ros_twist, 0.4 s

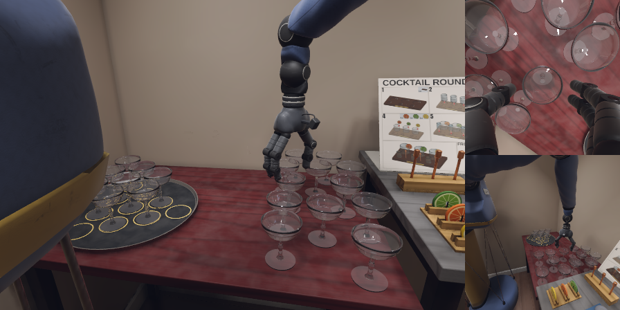R 743 -320 140, 0 0 -100, -68 73 0, 100, tips 0 -61 177, 15 61 178, -15 61 178. Camera -13 -315 446, 92 20 -34, 21 -98 -3

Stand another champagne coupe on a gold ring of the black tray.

twist: {linear: {x: 0.001, y: 0.002, z: -0.072}, angular: {x: 0.00, y: 0.00, z: 0.00}}
gripper: {position: 0.090}
thumb: {thumb_x: 0.000, thumb_y: 0.000, thumb_z: 0.000}
index: {index_x: 0.000, index_y: -0.010, index_z: 0.000}
middle: {middle_x: 0.000, middle_y: -0.010, middle_z: 0.000}
